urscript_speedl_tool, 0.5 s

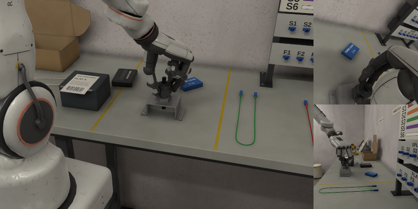R 22 471 895, -3 100 6, 82 -1 57, 34, tips 21 39 176, 34 94 178, 9 95 177, -14 61 80, -31 59 72. Camera 1418, 0 51 86, 100 0 0

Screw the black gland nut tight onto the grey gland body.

speedl(in_tool([0.003, 0.002, 0.000, -0.09, 0.02, 1.24]), a=5)
rq_move(220)
set_thumb([0.001, -0.004, 0.002])
set_index([0.000, 0.000, 0.000])
set_middle([0.000, 0.000, 0.000])
set_ring([0.000, 0.000, 0.000])
set_little([0.000, 0.000, 0.000])
